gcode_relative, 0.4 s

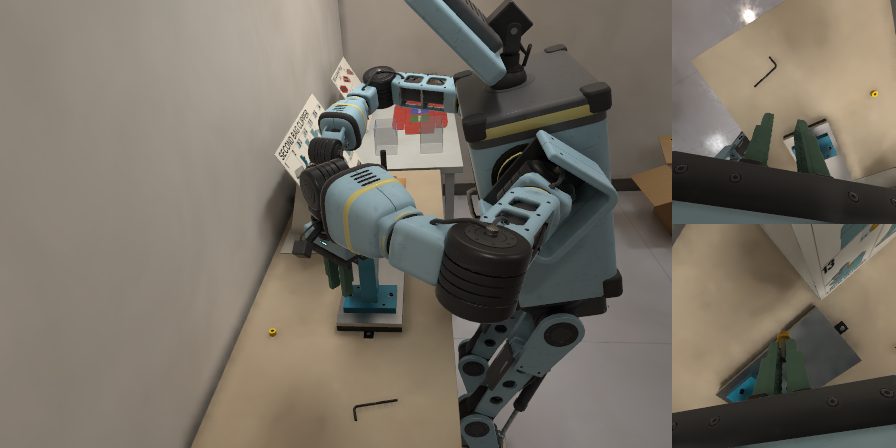R 457 -103 160, 0 0 -100, -50 -87 0, 7. L 364 339 291, 0 0 -100, 77 -64 0, 25. Base. Camera 207 1034 851, 18 -84 -52, -98 -15 -11

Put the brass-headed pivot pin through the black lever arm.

T1 G91 G1 X-16.5 Y-12.0 Z27.9 A8.9 B8.3 C-11.8 S0.4
T2 G91 G1 X-2.2 Y-45.2 Z2.1 A-3.0 B-2.9 C-11.0 S33.8
